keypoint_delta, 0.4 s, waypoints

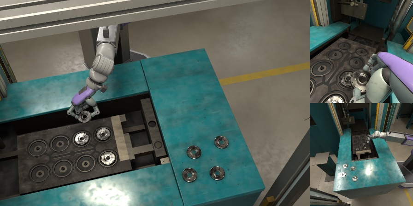R -268 1283 826, 12 90 -42, -97 3 -22, 24, tips 17 17 109, 17 79 106, 7 33 70, -7 29 64, -17 31 57. Base. Camera 1475, 1 82 57, 100 -1 0

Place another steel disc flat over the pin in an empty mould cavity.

R422522441480499492507498502t500520493i503479492m500500500r500500500l501500501 B500500500
